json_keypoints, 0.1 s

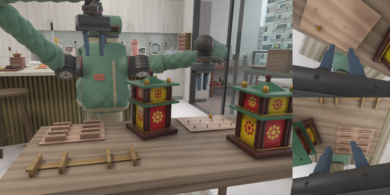R 721 -82 1108, 0 0 -100, 24 -97 0, 40. L 592 427 940, 0 0 -100, 24 -97 0, 28. Camera 1490 -108 1115, -94 26 -22, 27 96 1
{"right": {"points": [721.5, -82.2, 1228.0, 714.1, -53.0, 1108.0, 728.5, -111.4, 1108.0]}, "left": {"points": [591.8, 426.9, 1060.1, 597.9, 403.4, 940.1, 586.2, 449.9, 940.0]}}

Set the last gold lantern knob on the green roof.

{"right": {"points": [721.6, -82.2, 1227.9, 714.2, -53.0, 1107.9, 728.6, -111.4, 1107.9]}, "left": {"points": [578.3, 466.8, 1026.1, 584.2, 443.6, 906.1, 572.6, 490.2, 906.1]}}
